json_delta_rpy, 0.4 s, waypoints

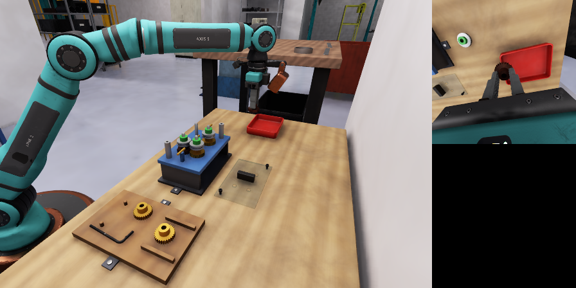R 818 502 126, 0 0 -100, 9 100 0, 23. Camera 952 -309 412, -29 82 -49, 94 33 0

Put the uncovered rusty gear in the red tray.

{"arm": {"position": {"x": 44.1, "y": 86.9, "z": -42.1}, "rotation": {"roll": 0.3, "pitch": 0.0, "yaw": -0.1}, "grip": 0.16}}
